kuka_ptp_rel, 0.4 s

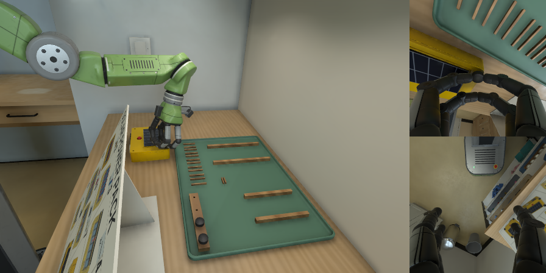R joints -20 -43 87 74 105 165 34, 378 -91 1057, 0 0 -100, 0 100 0, 126, tips 18 -74 147, 18 74 147, -18 74 147, -18 -74 147. L joints 68 4 34 50 135 134 -126, 237 537 851, -4 -31 -95, 99 -14 1, 15, tips 18 15 130, 18 -16 130, -18 -5 130, -18 6 130. Torso joints 828. Base. Camera 744 175 1237, -58 65 -49, 73 68 5

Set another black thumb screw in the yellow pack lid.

R: PTP_REL {A1 0.00, A2 -0.12, A3 0.02, A4 0.12, A5 0.00, A6 0.00, A7 0.00}
L: PTP_REL {A1 -4.53, A2 -3.17, A3 5.99, A4 -3.93, A5 -7.22, A6 -3.90, A7 -29.20}
L: GRIP(0.3)
